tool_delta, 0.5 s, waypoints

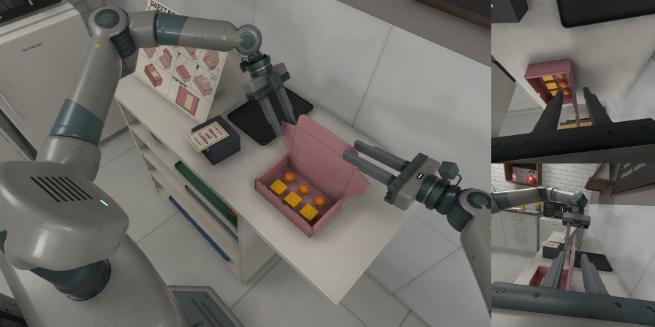R 254 582 465, -68 17 71, 73 0 69, 34. L 113 662 618, 42 79 -45, 73 0 69, 45. Camera 819, 0 80 59, 100 0 0

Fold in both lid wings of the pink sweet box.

R500501499500500500466 L500500500500500500455
